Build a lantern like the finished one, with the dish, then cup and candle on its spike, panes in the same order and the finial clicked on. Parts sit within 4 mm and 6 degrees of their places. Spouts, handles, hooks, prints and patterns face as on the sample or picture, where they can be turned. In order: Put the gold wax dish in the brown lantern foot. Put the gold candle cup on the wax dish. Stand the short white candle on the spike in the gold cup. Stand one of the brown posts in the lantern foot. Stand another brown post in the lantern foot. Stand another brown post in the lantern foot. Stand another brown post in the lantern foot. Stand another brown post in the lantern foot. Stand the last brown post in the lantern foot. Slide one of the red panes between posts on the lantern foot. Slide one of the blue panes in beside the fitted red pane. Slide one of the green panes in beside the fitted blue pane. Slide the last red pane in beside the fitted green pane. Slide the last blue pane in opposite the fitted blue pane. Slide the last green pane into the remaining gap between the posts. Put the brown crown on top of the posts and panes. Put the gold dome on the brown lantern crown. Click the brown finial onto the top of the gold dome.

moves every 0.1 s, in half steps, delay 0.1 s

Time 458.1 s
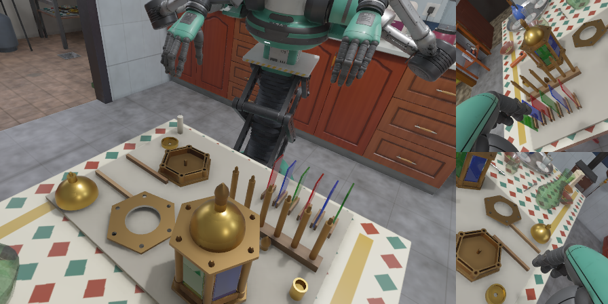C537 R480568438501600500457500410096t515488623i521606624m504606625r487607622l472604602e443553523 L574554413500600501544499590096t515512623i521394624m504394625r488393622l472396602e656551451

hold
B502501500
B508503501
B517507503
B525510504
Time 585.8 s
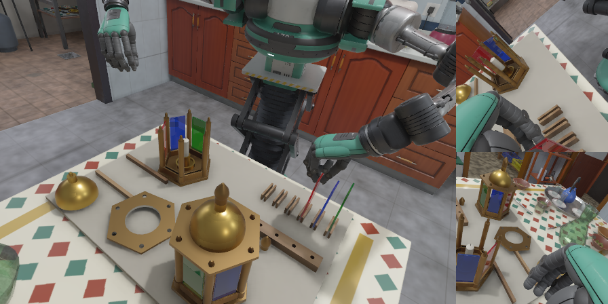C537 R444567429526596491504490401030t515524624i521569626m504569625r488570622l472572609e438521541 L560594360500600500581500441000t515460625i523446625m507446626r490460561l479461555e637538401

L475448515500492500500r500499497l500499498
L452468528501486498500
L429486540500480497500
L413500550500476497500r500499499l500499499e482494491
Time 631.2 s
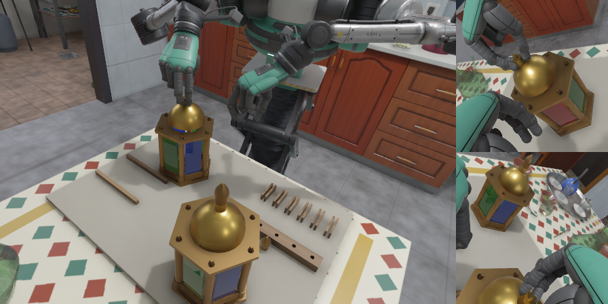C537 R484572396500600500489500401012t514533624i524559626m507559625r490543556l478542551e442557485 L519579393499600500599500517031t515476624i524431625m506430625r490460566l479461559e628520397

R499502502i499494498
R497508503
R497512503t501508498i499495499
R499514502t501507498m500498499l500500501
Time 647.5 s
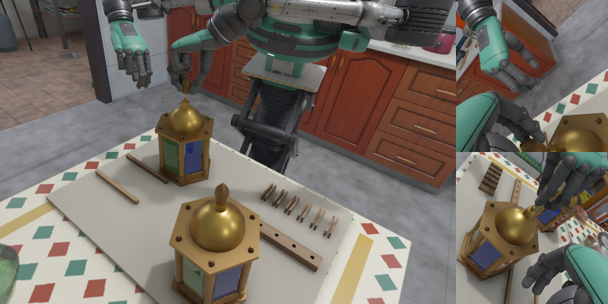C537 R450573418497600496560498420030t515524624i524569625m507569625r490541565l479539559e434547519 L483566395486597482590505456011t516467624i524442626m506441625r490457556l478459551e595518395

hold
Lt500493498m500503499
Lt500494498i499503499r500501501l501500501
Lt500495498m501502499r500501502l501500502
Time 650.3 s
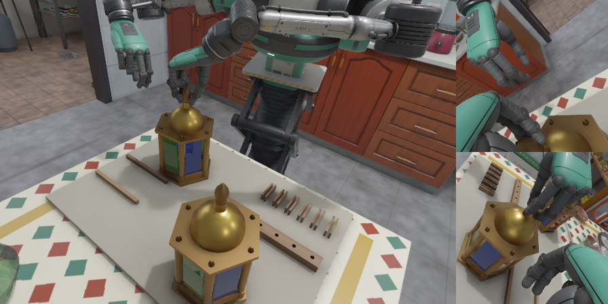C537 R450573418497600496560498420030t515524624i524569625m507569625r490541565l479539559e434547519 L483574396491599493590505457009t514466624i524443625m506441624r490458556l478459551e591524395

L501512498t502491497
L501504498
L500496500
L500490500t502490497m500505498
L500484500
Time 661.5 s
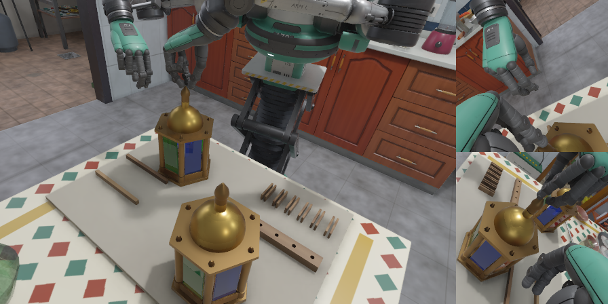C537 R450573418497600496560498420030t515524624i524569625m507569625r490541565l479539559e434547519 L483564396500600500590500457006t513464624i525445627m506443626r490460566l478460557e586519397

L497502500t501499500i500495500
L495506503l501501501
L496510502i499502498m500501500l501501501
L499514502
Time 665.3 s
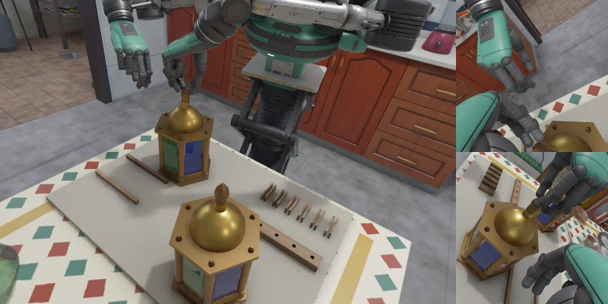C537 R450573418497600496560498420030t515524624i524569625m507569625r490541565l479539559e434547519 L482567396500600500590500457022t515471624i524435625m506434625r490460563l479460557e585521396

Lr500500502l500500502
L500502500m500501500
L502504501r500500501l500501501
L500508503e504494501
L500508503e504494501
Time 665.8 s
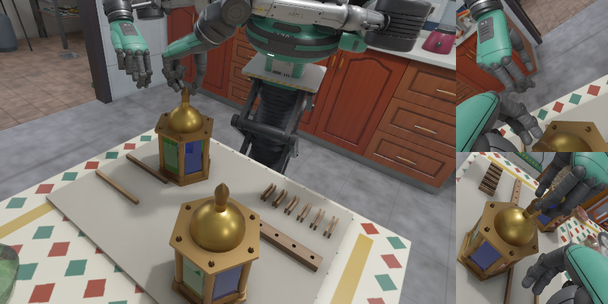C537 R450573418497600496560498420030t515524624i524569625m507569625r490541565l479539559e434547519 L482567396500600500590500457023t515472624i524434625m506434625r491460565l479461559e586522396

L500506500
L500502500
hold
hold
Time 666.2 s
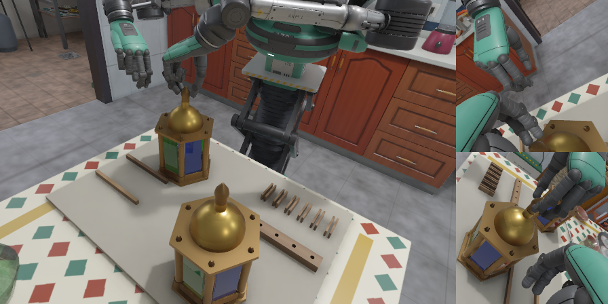C537 R450574418497600496560498420030t515524624i524569625m507569625r490541565l479539559e434547519 L482569396500600500590500457023t515472624i524434625m506434625r490460565l479461560e586521396

Lt500496500i500504500m500505500
hold
Lt500496500i500504500m500505500
Lt500501500i500504500m499500500
Li500504500m500499500
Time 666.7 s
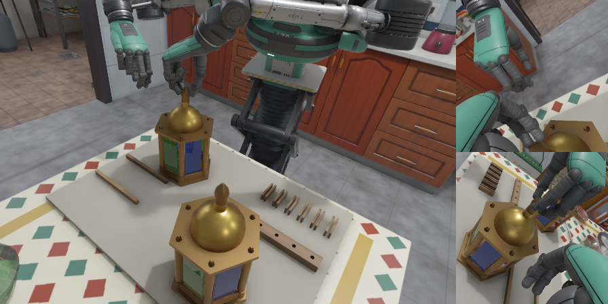C537 R450573418497600496560498420030t515524624i524569625m507569625r490541565l479539559e434547519 L482569396500600500590500457016t515469624i524438625m506438626r490460565l479461560e586521396

Li500505500
Lt500495499i499502499m500503499
Lt501487497i499503498m500506498r500500498l500500498
Li499503498m500506498r500500497l501500497
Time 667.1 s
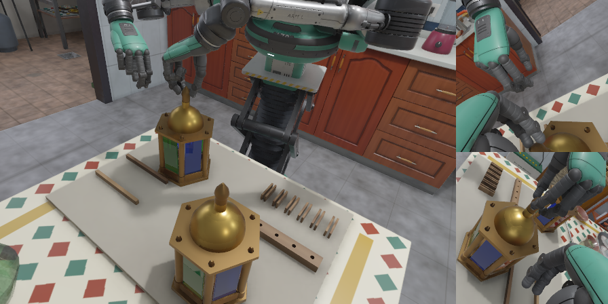C537 R450573418497600496560498420030t515524624i524569625m507569625r490541565l479539559e434547519 L482569396500600500590500457015t515469624i524441625m506438625r490460565l479461559e586521396

Lt501488497i499505498m500506498
L500498500t501487496i499507498m499507497r499500497l501499497
L500494500t502484495i498508498m499508497r499500497
L500492500l500500498
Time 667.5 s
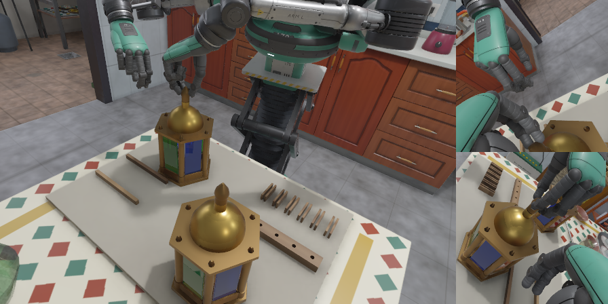C537 R450573418497600496560498420030t515524624i524569625m507569625r490541565l479539559e434547519 L482569396500600500590500457013t515467624i524441625m506439625r490460562l479461556e586521396

Li498508497m500509496r500499497l500500498
L502498501t501484495i499509497l500500498
hold
Li499508497r500499498l500499498
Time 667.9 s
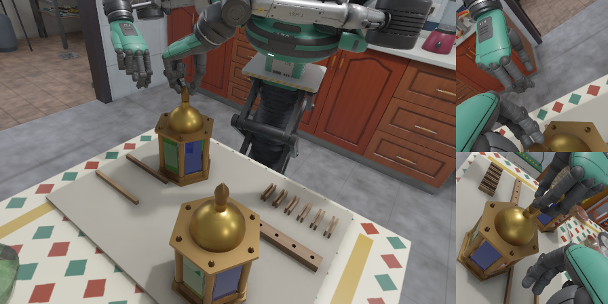C537 R450573418497600496560498420030t515524624i524569625m507569625r490541565l479539559e434547519 L482568397500600500590500457012t515467624i524442625m506439625r490459558l479460553e586521396

L500496500
L500484500
L500468500t502483494r500499499l500499499
L502448501
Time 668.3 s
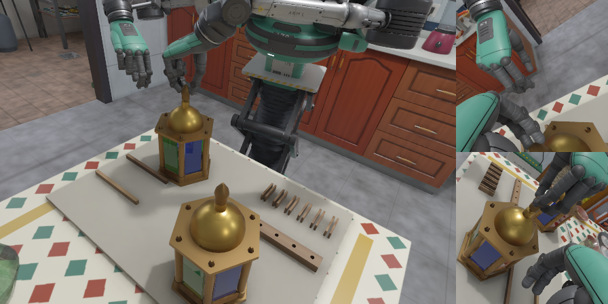C537 R450574418497600496560498420030t515524624i524569625m507569625r490541565l479539559e434547519 L482566396500600500590500457012t515467624i524442625m506439625r490458557l478459552e586520397

L500442503
L500458503
L500490500
L500526500
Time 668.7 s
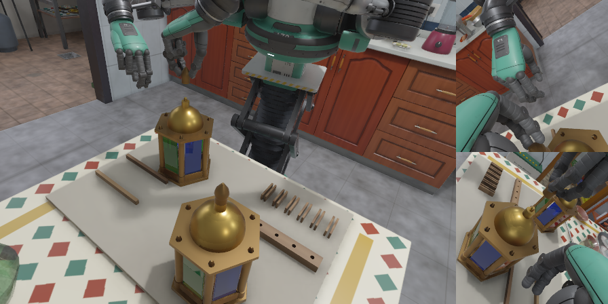C537 R450573418497600496560498420030t515524624i524569625m507569625r490541565l479539559e434547519 L482557397500600500590500457012t515467624i524442625m506439625r490457556l478458551e585517397

L500548500e501518496
L500548500e505516497
L501532498
hold
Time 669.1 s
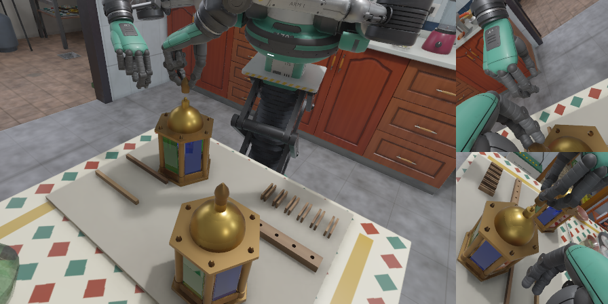C537 R450574418497600496560498420030t515524624i524569625m507569625r490541565l479539559e434547518 L482565397500600500590500457012t515467624i524442625m506439625r490457556l478458551e585520397

L502504501
hold
hold
L500502500
L500506500
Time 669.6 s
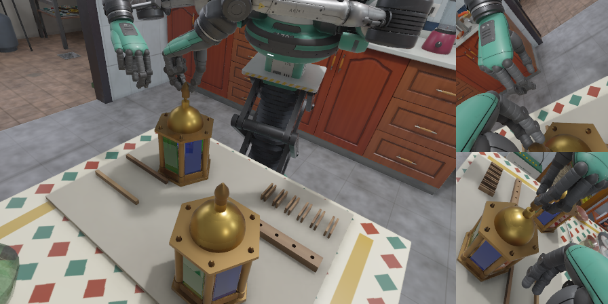C537 R450573418497600496560498420030t515524624i524569625m507569625r490541565l479539559e434547519 L482566397500600500590500457012t515467624i524442625m506439625r490457556l478458551e586520397

L500510500
L500510500
L500508500
L500506500
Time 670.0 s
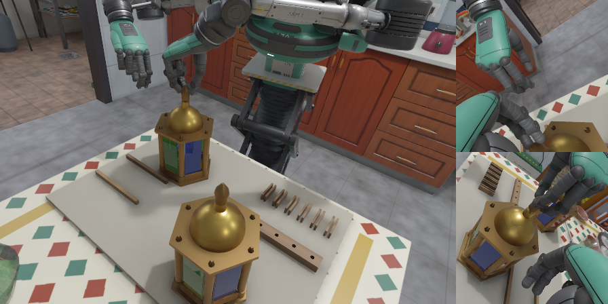C537 R450574418497600496560498420030t515524624i524569625m507569625r490541565l479539559e434547519 L482568397500600500590500457012t515467624i524442625m506439625r490457556l478458551e586521396

L500504500
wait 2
L500504500
L500508500
L500510500t502482494m500510496
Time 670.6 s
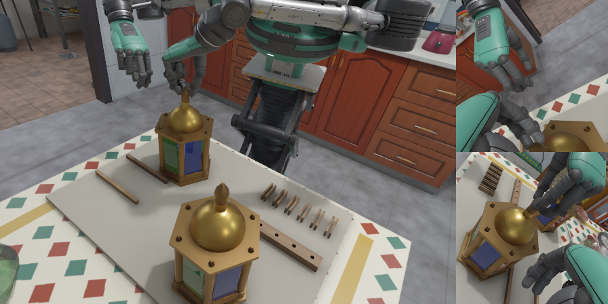C537 R450573418497600496560498420030t515524624i524569625m507569625r490541565l479539559e434547519 L482569396500600500590500457012t515467624i524442625m506439625r490457556l478458551e586522396

L500514500t502479492i498508497m500511495
Lt502477491i498509497m499512495
Lt502476491i498510497
hold
Li498510496
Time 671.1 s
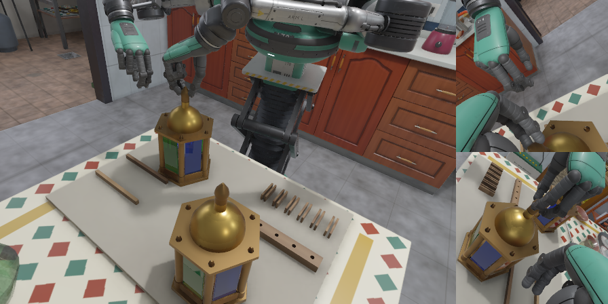C537 R450573418497600496560498420030t515524624i524569625m507569625r490541565l479539559e434547518 L482569397499600500590500457011t515467624i524442625m506439625r490457556l478458551e586522396

Lt503472488i498512495m500514493
Lt504466484i497515493m500517491
Lt505465483m500518491
L501516498
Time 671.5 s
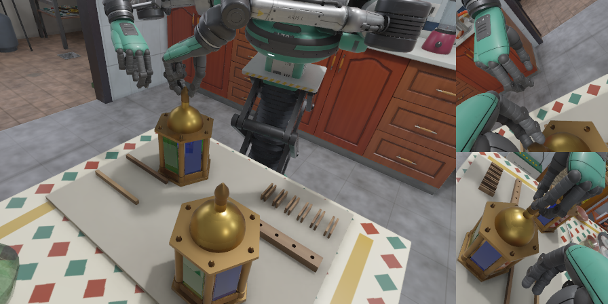C537 R450573418497600496560498420030t515524624i524569625m507569625r490541565l479539559e434547518 L482569397499600500590500457011t515467624i524443624m507439625r490457556l478458551e586522396

L501520498
L502522501
L502524501501500498500
L501526498
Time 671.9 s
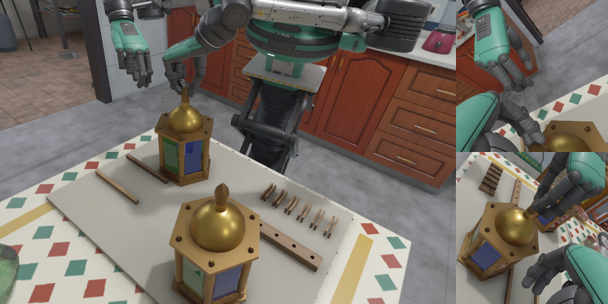C537 R450573419497600496560498420030t515524624i524569625m507569625r490541565l479539559e434547519 L482569397499600500590501457011t514467624i524443624m509439625r490457556l478458551e586522396

hold
hold
L500528500
L500530500
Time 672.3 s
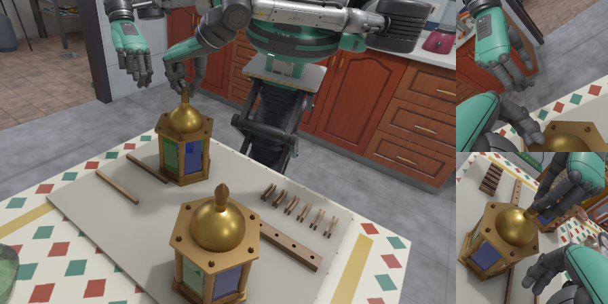C537 R450573419497600496560498420030t515524624i524569625m507569625r490541565l479539559e434547519 L482569397498600500590501457011t513467624i524443624m510439625r490457556l478458551e586522396

L501532498
L501534498
Li497515494m496518492
hold
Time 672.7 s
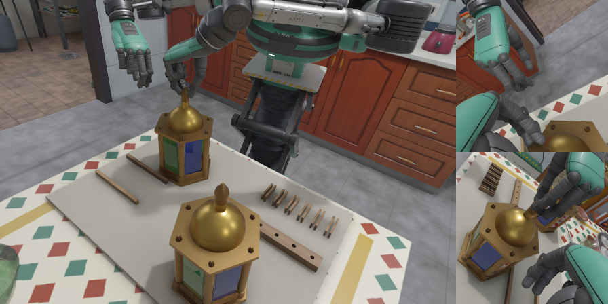C537 R451573419497600496560498420030t515524624i524569625m507569625r490541565l479539559e434547518 L482569397498600500590502457011t513467623i525444624m509439625r490457556l478458551e586523396

hold
L500526500
L500520500
L500512500
L500506500
L500500500
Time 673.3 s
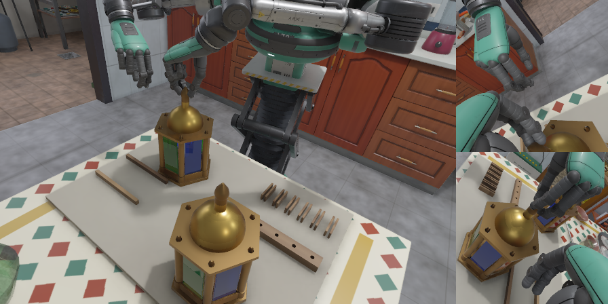C537 R450573418497600496560498420030t514524624i524569625m507569625r490541565l479539559e434547518 L482569397499600500590501457011t513467623i525444624m509439625r490457556l478458551e586523396

L500494500
L500494500
Lt505472488i496511495m496515493r499499499
Lt505476490i496509496m497514494
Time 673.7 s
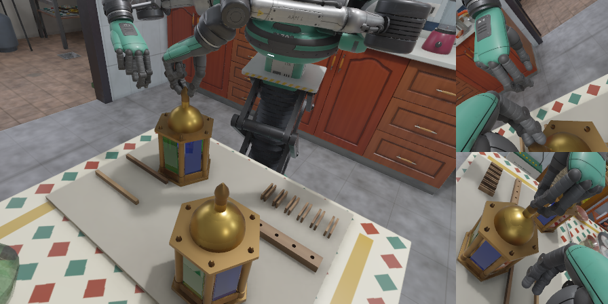C537 R450573418497600496560498420030t515524624i524569625m507569625r490541565l479539559e434547519 L482569396500600500590500457010t513466623i525444624m509438625r490457556l478458551e586522396

hold
Li498511496
hold
hold
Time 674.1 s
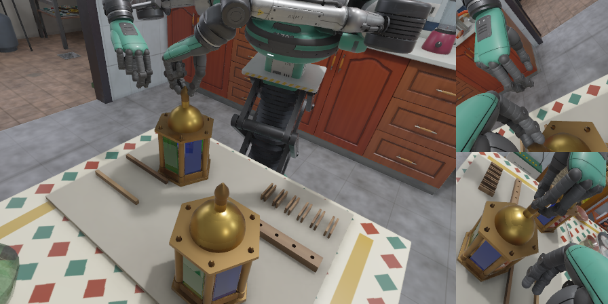C537 R450573418497600496560498420030t514524624i524569625m507569625r490541565l479539559e434547519 L482568396500600500590500457011t514466623i524442625m507438625r489457556l478458551e586522396

L500502500t503476491e502494501
L502504501
hold
L500502500
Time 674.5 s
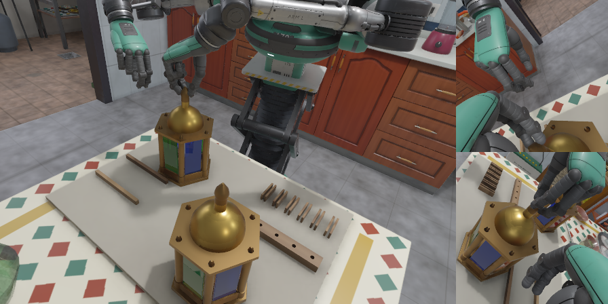C537 R450573418497600496560498420030t515524624i524569625m507569625r490541565l479539559e434547519 L482569397500600500590500457011t513467624i525443625m507439625r489457556l478458551e586521396

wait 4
L500502500
Lt502475490i497510496m498513494
hold
Lt503472488i497512495m498515493
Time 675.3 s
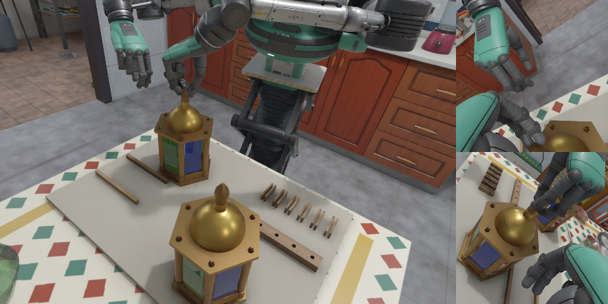C537 R450573418497600496560498420030t515524624i524569625m507569625r490541565l479539559e434547519 L482569397500600500590501457011t513467624i524443625m507439625r489457556l478458551e586522396

Lt504469486i497514494m499517492
Lt503475490i497511495m500513494
Lt501491498i499503499m500505499
Lt500501500i500499500m500499500
L500504500t500501500i500498500m500499500
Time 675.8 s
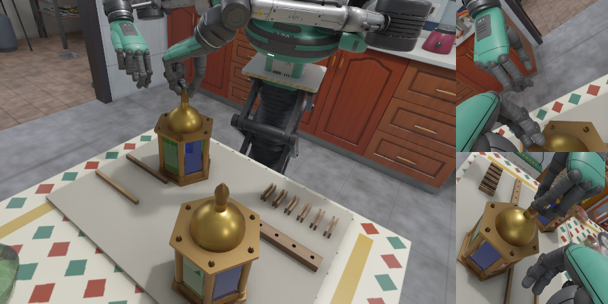C537 R450573418497600496560498420030t515524624i524569625m507569625r490541565l479539559e434547519 L482569397500600500590501457011t512467624i524444624m506439625r489457556l478458551e586522396

Lt501501499i500497500m500498499
Lt501502500i500497500m500498500
Lt501505500i500492500m500494500r500501501l500501501
L500500500t502511500i501485500m500489500
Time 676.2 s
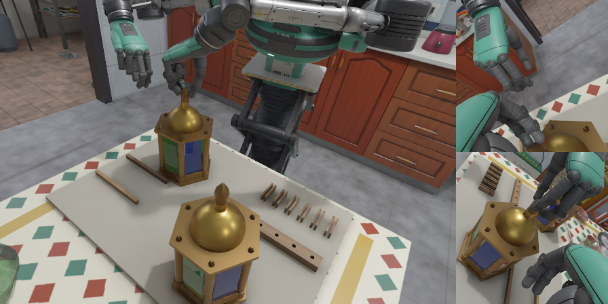C537 R450573418497600496560498420030t515524624i524569625m507569625r490541565l479539559e434547519 L482569397500600500590500457017t512470624i524440625m506436625r489457556l478458551e586522396

Lt502513500i500483500m500487500r500502506l501502505
Li500490501m500492500r500501504l501501504
Lt501504500r500501507
Ll501501504
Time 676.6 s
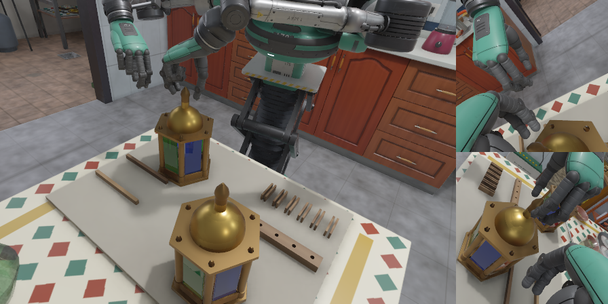C537 R450573418497600496560498420030t515524624i524569625m507569625r490541565l479539559e434547519 L482569397500600500590500457044t514482624i524423625m506423625r490459560l478460555e586522396

L500496500r500501504l501501504
L502486501
L502470501r500500501
L502450501
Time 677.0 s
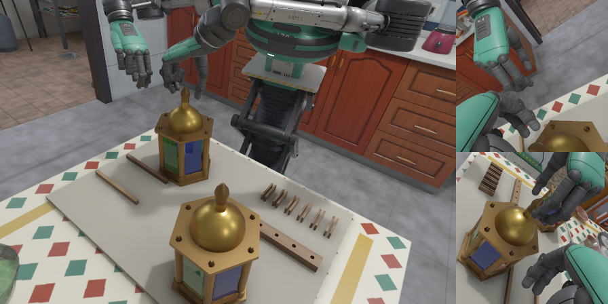C537 R450574418497600496560498420030t514524624i524569625m507569625r490541565l479539559e434547519 L482568397500600500590500457046t515483624i524423626m506423625r490460565l479461559e586521396

L507436503
L526434516e526462500
L549442529
L565454537
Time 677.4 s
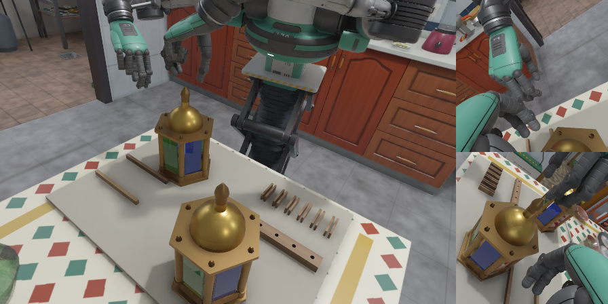C537 R450574418497600496560498420030t515524624i524569625m507569625r490541565l479539559e434547519 L484557398500600500590500457046t515483624i524423626m506423625r490460566l479461559e588516397

L567468539
L550486527
L526500516
L508506506
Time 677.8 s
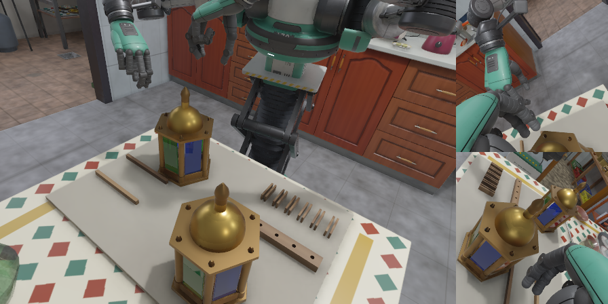C537 R450573418497600496560498420030t514524624i524569625m507569625r490541565l479539559e434547519 L496550405499600500590501457046t515483624i524423626m506423625r490460566l479461559e600512396

L502502501
hold
hold
L502500501
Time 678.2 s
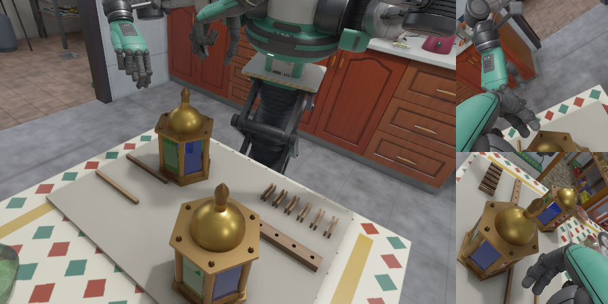C537 R450574418497600496560498420030t515524624i524569625m507569625r490541565l479539559e434547519 L497551405500600500590501457046t515483624i524423626m506423625r490460566l479461559e602513395

hold
hold
hold
hold
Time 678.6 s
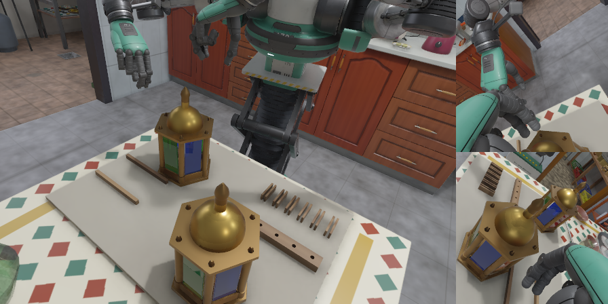C537 R450573418497600496560498420030t515524624i524569625m507569625r490541565l479539559e434547519 L497551405500600500590501457046t515483624i524423626m506423625r490460566l479461559e602513395

hold
hold
hold
hold
